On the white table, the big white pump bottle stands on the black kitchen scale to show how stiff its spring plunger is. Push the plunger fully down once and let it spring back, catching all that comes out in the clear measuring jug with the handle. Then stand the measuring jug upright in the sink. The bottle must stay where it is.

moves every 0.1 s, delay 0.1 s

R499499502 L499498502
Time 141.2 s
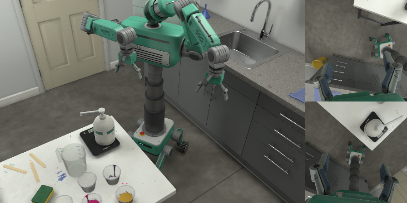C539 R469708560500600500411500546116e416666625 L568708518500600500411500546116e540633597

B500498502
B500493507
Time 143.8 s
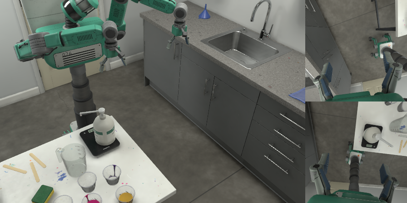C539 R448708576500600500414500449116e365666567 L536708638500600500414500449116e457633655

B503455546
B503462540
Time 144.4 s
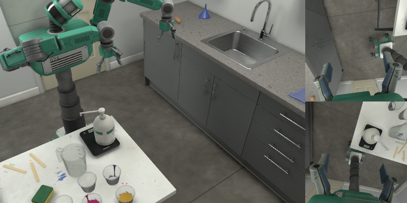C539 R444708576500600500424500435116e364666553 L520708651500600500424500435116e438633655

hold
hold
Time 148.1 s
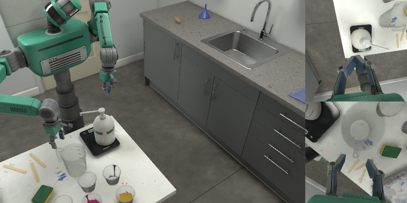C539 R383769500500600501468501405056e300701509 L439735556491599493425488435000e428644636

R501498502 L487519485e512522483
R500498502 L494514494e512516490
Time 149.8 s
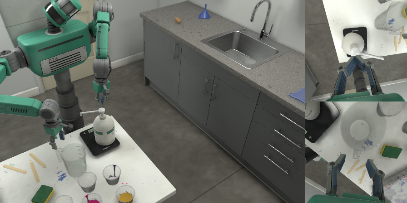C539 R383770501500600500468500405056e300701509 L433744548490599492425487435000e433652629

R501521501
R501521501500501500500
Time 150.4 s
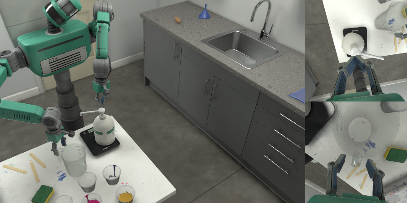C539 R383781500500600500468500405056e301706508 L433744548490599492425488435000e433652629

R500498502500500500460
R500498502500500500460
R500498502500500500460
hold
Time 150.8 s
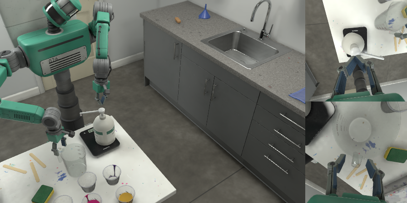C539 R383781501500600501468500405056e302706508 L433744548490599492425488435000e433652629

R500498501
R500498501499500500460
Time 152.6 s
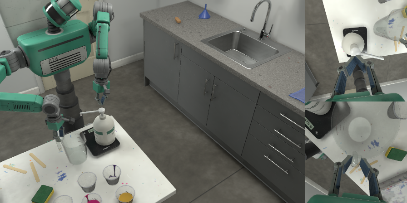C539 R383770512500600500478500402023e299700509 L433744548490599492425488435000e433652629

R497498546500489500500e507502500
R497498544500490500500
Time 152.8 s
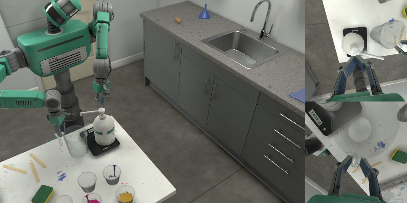C539 R382770522500600500486500401023e300699509 L433744548490599492425488435000e433652629

R497498539501492500500
R498498532501495500500
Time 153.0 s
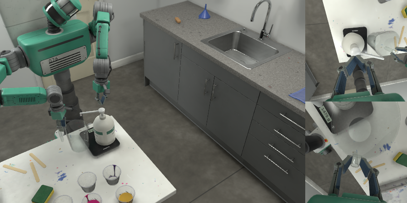C539 R381770531500600499493499400023e302700509 L433744548490599492425487435000e433652629

R499498522
R499498515500499500500
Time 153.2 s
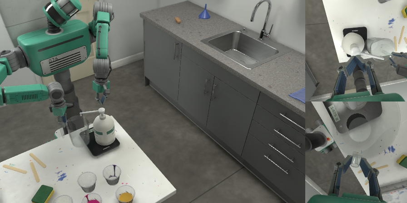C539 R381770538500600500498500400023e303699509 L433744548490599492425487435000e433652629

hold
R500498503
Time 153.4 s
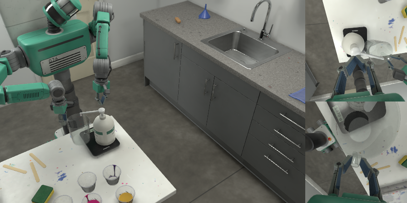C539 R381770541499600500498500400023e305699509 L433744548490599492425487435000e433652629

hold
hold
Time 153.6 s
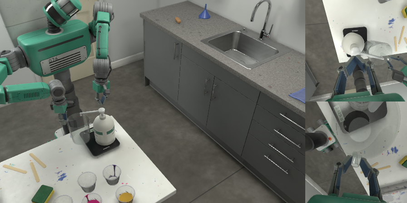C539 R381770541499600500498500400023e305699509 L433744548490599492425488435000e433652629

L500504502
L500511502
L501516502
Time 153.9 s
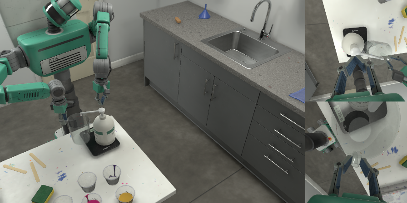C539 R381770541499600500498500400023e305699509 L433745548490599492425487435000e433652629

L501516501
L501514501
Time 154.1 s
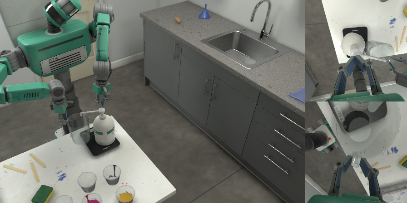C539 R381770541499600500498500400023e305699509 L433748548490599492425487435000e434654628

L500512502
L500511502
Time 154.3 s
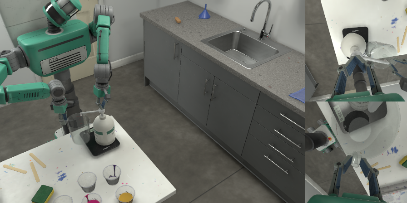C539 R381770541499600500498500400023e305699509 L433752548490599492425487435000e434655627

L500512502
L500514502
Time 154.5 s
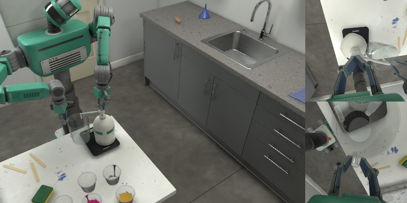C539 R381770541499600500498500400023e305699509 L433753548490599492425487435000e434656626

L500515502
L500517502
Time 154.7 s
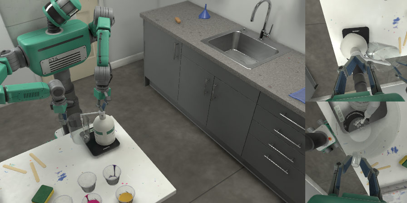C539 R381770541499600500498500400023e305699509 L433755548491599492425487435000e434657625

R501499501500500499500 L500518502
L500519502
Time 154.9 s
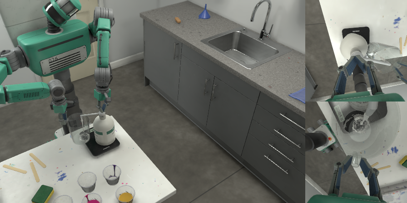C539 R381770541499600500498500400023e305699509 L433757548491599491425487435000e434658625

L500520502
L500520502
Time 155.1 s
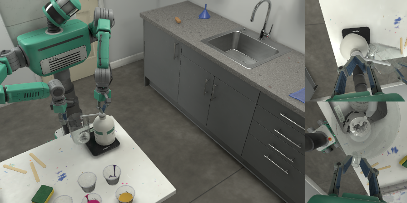C539 R381770542500600500498500400023e305699509 L433758548491599491425487435000e434658624

hold
hold
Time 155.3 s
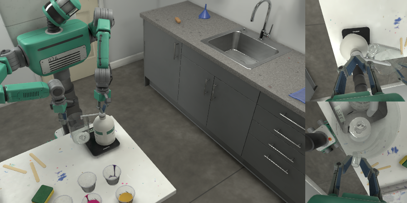C539 R380770542500600500498500400023e305699509 L433758548491599490425487435000e434659624

hold
hold
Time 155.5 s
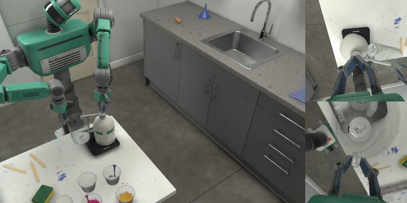C539 R380770542500600500498500400023e305699509 L433758548491599491425487435000e435659624

hold
L500513502
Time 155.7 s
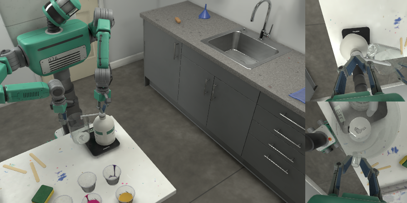C539 R380770542500600500498500400023e305699509 L433758548491599491425487435000e435659624

L500506502
R501498500 L500498502
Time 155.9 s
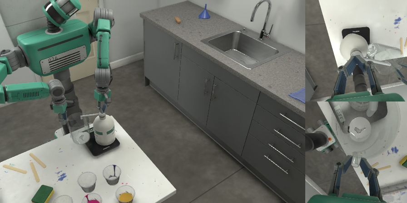C539 R381770542500600500498500400023e305699509 L433758548491599491425487435000e434659624

L500489502
L500485502
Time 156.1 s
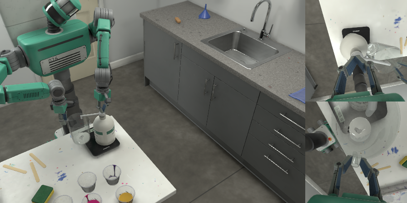C539 R381770541500600500498500400023e305699509 L433757548491599492425487435000e434658625

L500481502
L500471503
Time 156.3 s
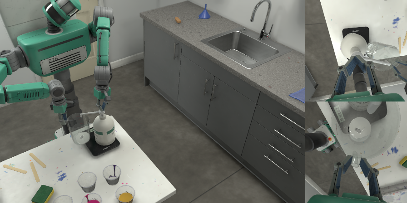C539 R381770541500600500498500400023e305699509 L433753548491599492425488435000e434656626

L501461505499500500540
L504456512499499500540e503482518
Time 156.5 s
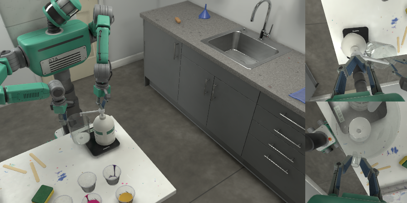C539 R381770541500600500498500400023e305699509 L433749548490599492425488435000e433654628

R499497502 L510459522500500500540
R500498496 L518469533500500500540
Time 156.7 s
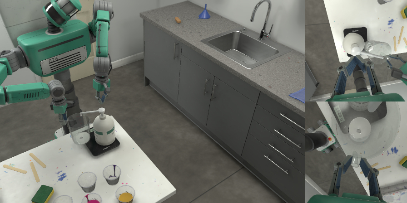C539 R381770541500600500498500400023e305699509 L434740549491599491426487434000e433649632

R501498489 L523480543500500500540
R500498480 L526488549500500500540
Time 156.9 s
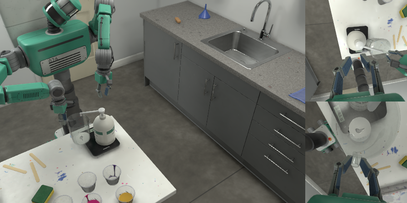C539 R381770540500600500498500400023e304699509 L437733555491599491425487435038e435644638

R500496473 L527490551501500500540
R501489467500502500500 L527492551501500500540
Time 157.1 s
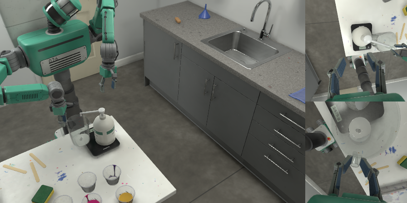C539 R381770536500600500499500400023e303699509 L442730565491599491425487435067e438639647

R502481465499503500500 L526493550501500500525
R504469470499505499500 L525493546
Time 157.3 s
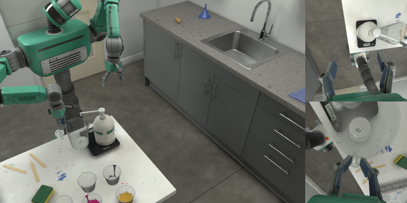C539 R381769529500600501498501400023e300699509 L448729575491599491425487435107e441635655

R506461477499508499500e499489502 L521494539
R508453481499510499500e503485503 L515495529
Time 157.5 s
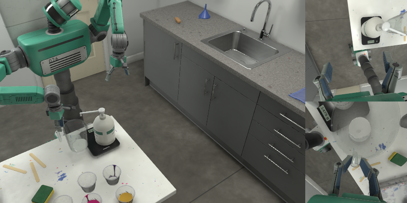C539 R381764522500600501494500400023e299697509 L453728585491599491426487434116e444633664

R508452483500510500500e506484503 L510497519
R508450483500510500500 L505497510
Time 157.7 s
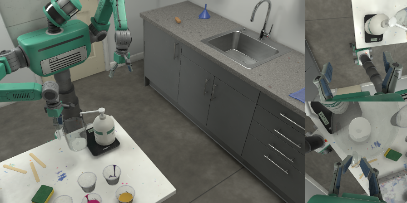C539 R383754518500600500487500401023e299694510 L457727591491599491426487434116e445632669

R508451484500510500500
R508451485499509499500
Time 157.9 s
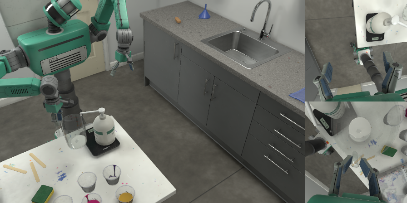C539 R385744514499600501480501402023e300690511 L458726593491599492426488434116e446631671

R508451485499509499500
R508451485499510499500
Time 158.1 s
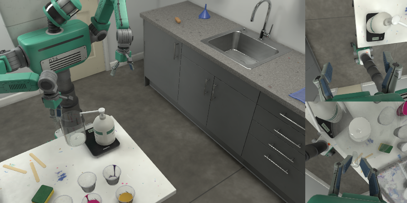C539 R386734511500600501473500404023e302685512 L458726593491599492426488434116e446631671

R508454486499509500500
R506460488499508500500
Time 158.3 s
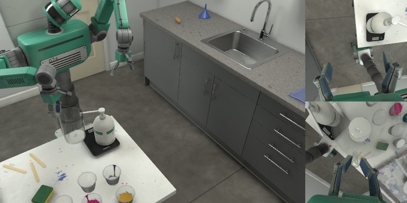C539 R388725507500600501467501406023e304681513 L458726593491599492426488434116e446631671

R505468491500506499500
R504477494500505499500
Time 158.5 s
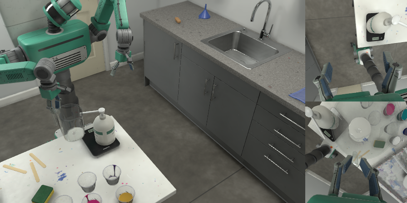C539 R389716504499600500461500408023e307678515 L458726593491599492426488434116e446631671

R502485497
R501491500499501500500
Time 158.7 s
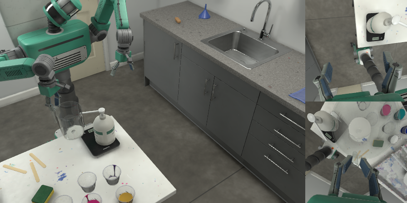C539 R390711502500600501458501409023e308676516 L458726593491599492426488434116e446631671

hold
L500499502
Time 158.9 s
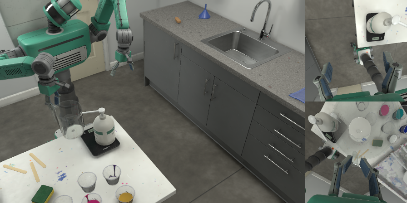C539 R390710502500600501457500410023e309675516 L458726593491599492426488434116e446631671

hold
hold
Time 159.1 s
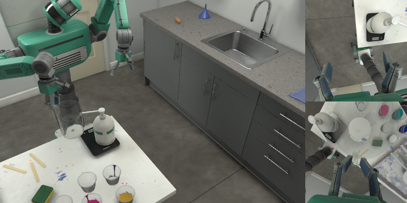C539 R390710502500600500457500410023e309675516 L458726593491599492426488434116e446631671

hold
hold
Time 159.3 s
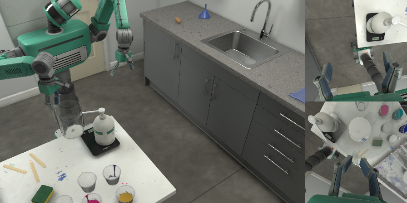C539 R390710502500600500457500410023e309675516 L458726593491599492426488434116e446631671

hold
hold
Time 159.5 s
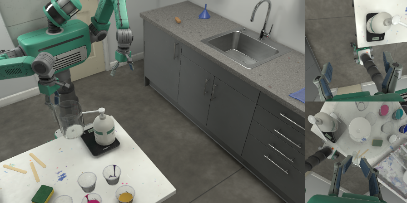C539 R390710502500600500457500410023e309675516 L458727593491599492426488434116e446631671

B500501501
B500507509
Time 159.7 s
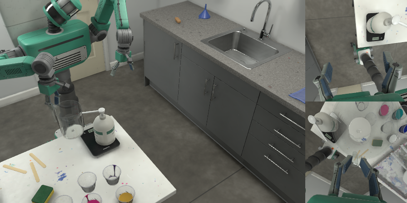C539 R390710502500600500457500410023e309675516 L458727593491599492426488434116e446631671

B500518523
B499531540
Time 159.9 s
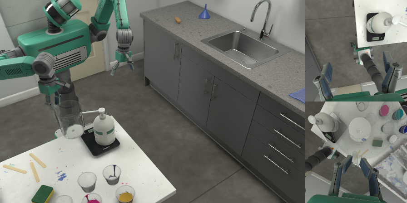C539 R392710502500600501458501409023e311675516 L459726594491599492426488434116e446631672

B498542553
B497550564
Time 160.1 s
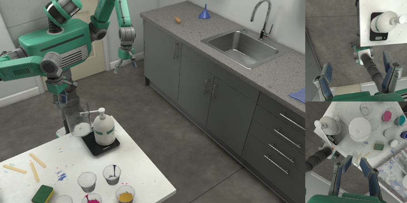C539 R402710506501600501462501407023e323675518 L464726602492599492430489430116e449631681

B496555571
B496557574
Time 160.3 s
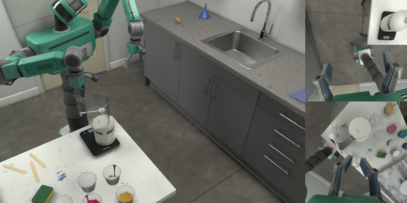C539 R424710520500600501471501404023e343674524 L477727621492599491436488424116e454631698

B496555573
B496550569
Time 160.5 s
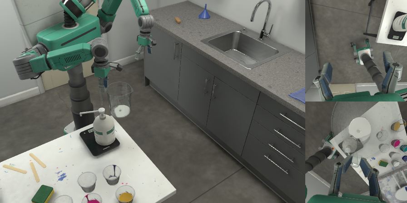C539 R448709539499600500482500402023e366674532 L489727645493599490445487417116e457631717

B497543560
B498535548
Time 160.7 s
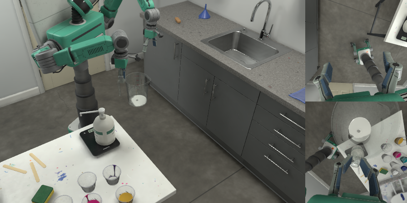C539 R467709558499600500492499400023e384674541 L497727667494599489454487412116e457631734

B499525533
B499513517
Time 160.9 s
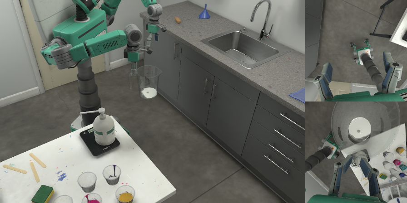C539 R479709572499600499499499400023e398675549 L501727683495599488460487409116e456631747

B502504508
B507501510
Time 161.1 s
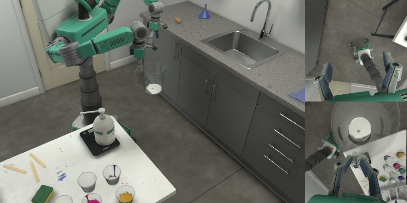C539 R483709578499600499502499400023e403675552 L503727690495599488463487408116e456631751

B515503519
B523507529
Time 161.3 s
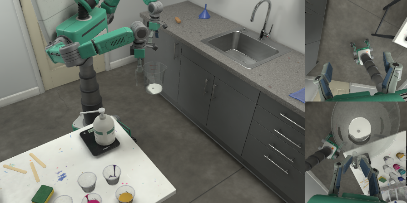C539 R484709577500600500503500400023e405675552 L502726690496599489464488407116e456631751

B530510538
B536512547
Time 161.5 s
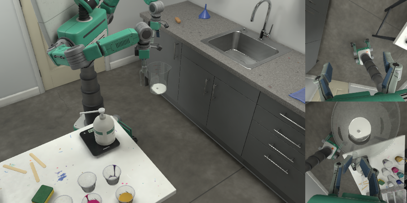C539 R492710578500600501507501400023e416675552 L506726692497599489468489406116e458631754

B541514555
B547515563
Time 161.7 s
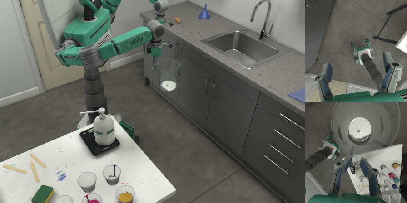C539 R508710587500600501514501401023e433675555 L514727701497599489474488404116e462631759

B552515569
B556516574
